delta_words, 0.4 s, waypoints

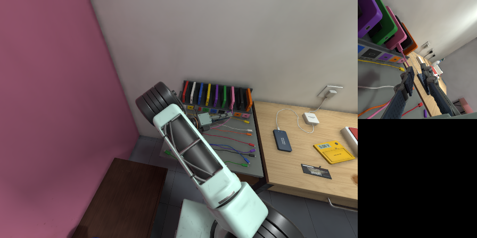R 264 586 525, 94 6 33, 17 -93 -32, 19. Base. Camera 695, 0 76 65, 100 0 0

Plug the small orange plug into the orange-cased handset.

R right 19 up 13 near 17 tipaway 11 cw 10 tipleft 7 B500500500
